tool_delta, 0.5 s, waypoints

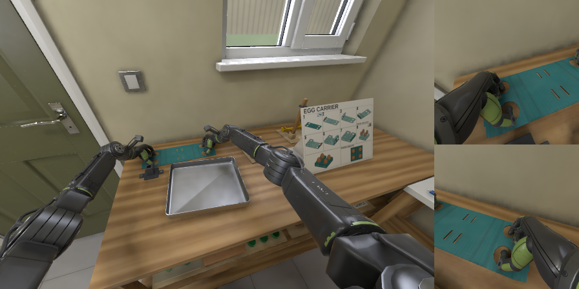R -76 520 625, -48 87 -14, -28 0 96, 25, tips 16 19 106, 16 75 108, 6 43 74, -10 41 66, -21 39 60. L -315 520 555, 49 86 14, 27 0 -96, 25, tips 16 -19 107, 16 -75 108, 6 -44 74, -10 -40 66, -21 -39 60. Base. Camera 518, 0 61 79, 100 0 0

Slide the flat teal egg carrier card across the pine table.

R500498499500500500499t499500500i499500500m500500500r500500499l500500500 L499500500500500500501t500500500i500501500m500500500r500500500l500500500 B500500500
